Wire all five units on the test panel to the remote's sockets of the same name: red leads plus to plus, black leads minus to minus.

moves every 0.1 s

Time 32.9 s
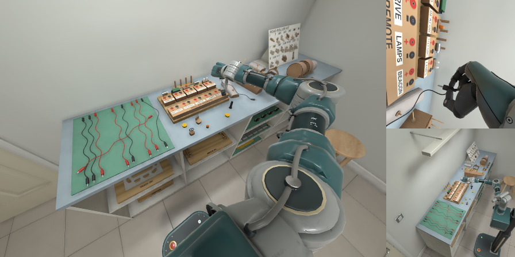C552 R543605437542556572413501550001t518534606i519556608m506545565r490542557l478541553e586560322 E464552

hold
hold
R488507496501501499500
R477515494502502499500
R473520493503502499500
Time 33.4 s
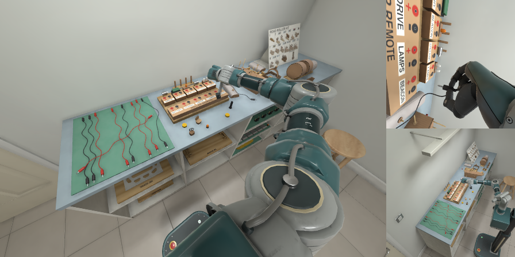C552 R537609436544554571415501552001t518534606i519556608m506545565r490542557l478541553e583562323 E464552

R476521494503502500500
R482525497502502500500
R487527499
R493518499
hold
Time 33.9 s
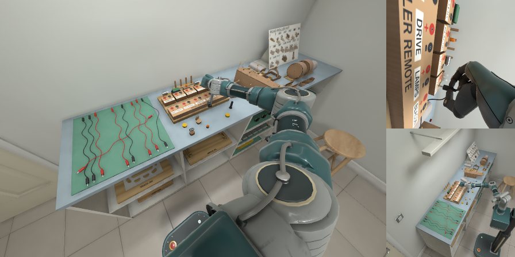C552 R530621435546553572416500554001t518534606i519556608m506545565r490542557l478541553e578569326 E464552

R500499498
hold
hold
hold
hold
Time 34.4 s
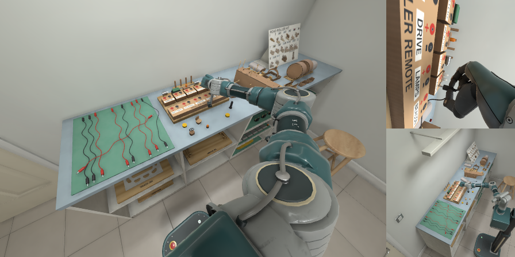C552 R530621435546553572416500554001t518534606i519556608m506545565r490542557l478541553e578569326 E464552

hold
hold
hold
R500506497503500501500
R500513496506500501500
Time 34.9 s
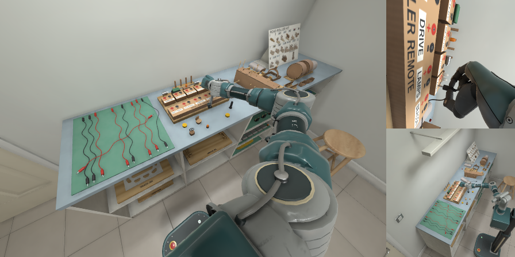C552 R530622435545552573416499554001t518534606i519556608m506545565r490542557l478541553e578570326 E464552

R499514496505500501500
R500509497503500501500e498505500
R500505498
R500504498
R499505498
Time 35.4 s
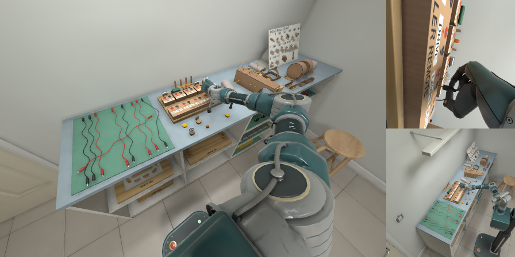C552 R530628435545549575416495553001t518534606i519556608m506545565r490542557l478541553e577573326 E464552

R499504499
R500502499
hold
hold
hold
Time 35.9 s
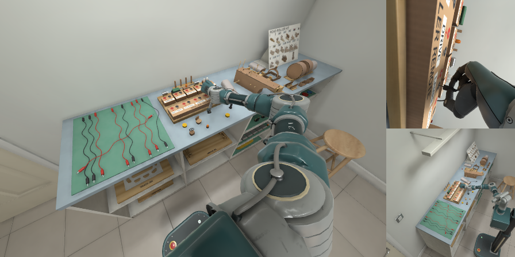C552 R530628435545549575416495553001t518534606i519556608m506545565r490542557l478541553e577574326 E464552

hold
hold
hold
Rt500505498i500495497m500500499l500501499
Rt501508497i501492496
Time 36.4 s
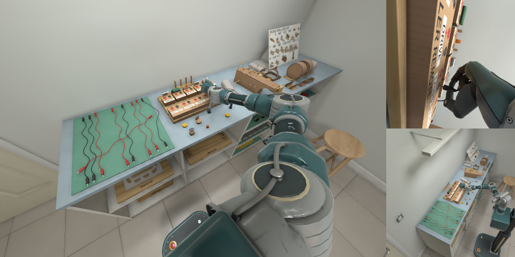C552 R530629435545549575416495553001t518534606i519556608m507545565r490542557l478541552e577574326 E464552

R500501499t501512494i502489493
Rm500500499r500501499
R499503498t502513493i502487492
R501504498t502515492i500485490m500500499
Rt504518490i502483488l500500499
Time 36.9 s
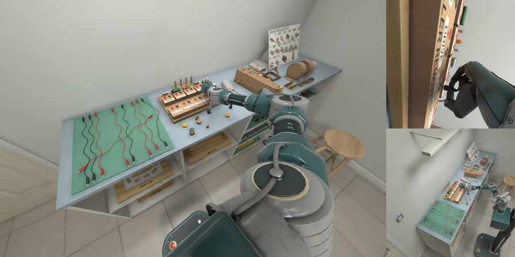C552 R530629435545549575416495553000t517535606i519556608m507545563r490543557l478542552e577574326 E464552

R501503499t504520488i504481486r500500499
R501504498t504522486i504479484
R501504497t504523485i505478483
R500504496
R500505497
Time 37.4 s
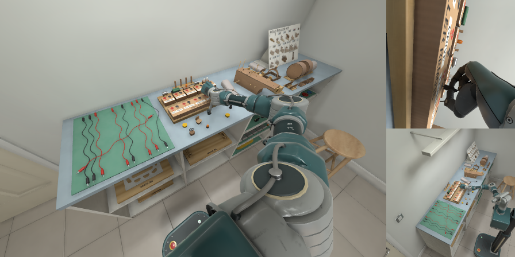C552 R531630435545548575416495554000t517536606i518556609m507545563r490543556l478542551e577575326 E464552

R499505497
R499506498
R499507499
R500507499
R501508499
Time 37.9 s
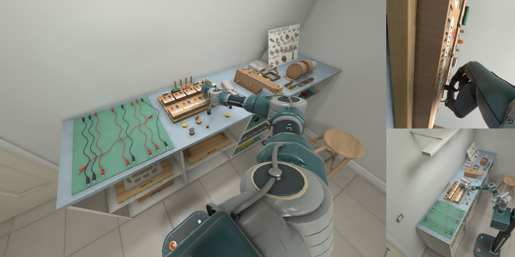C552 R530631435545548575416495554000t516536606i518556609m507545563r490543556l478542551e576575327 E464552

R501509499
R501508498
R501507497
R500507497
R499506498
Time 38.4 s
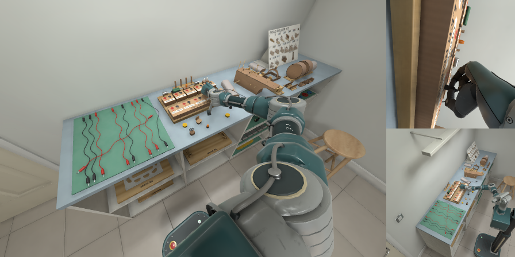C552 R531632435545548575416494554000t516536606i518556609m507545563r490543556l478542551e576576326 E464552

R499501498
R499498499
R499497499
hold
Rt505520487i505479484m500500499
